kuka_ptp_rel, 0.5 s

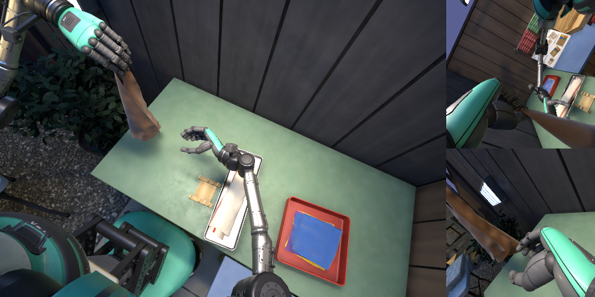R joints 54 53 -69 86 153 -48 -18, 474 -79 954, -47 84 -27, 88 48 0, 38, tips 15 20 124, 21 73 125, 4 73 125, -13 74 122, -28 76 109. L joints 64 32 -25 93 111 -88 -65, 479 73 1188, 21 -52 -83, 39 82 -42, 0, tips 13 -43 124, 20 -52 126, 4 -49 126, -12 -47 122, -27 -49 109. Torso joints 286. Base. Camera 238 -305 1560, 41 15 -90, 45 -89 5

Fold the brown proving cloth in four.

R: PTP_REL {A1 -0.26, A2 -0.21, A3 0.08, A4 -0.23, A5 0.44, A6 -0.04, A7 -0.12}
R: GRIP(38.0)
L: PTP_REL {A1 -0.01, A2 -0.01, A3 -0.01, A4 -0.05, A5 0.00, A6 -0.01, A7 -0.04}
L: GRIP(0.1)
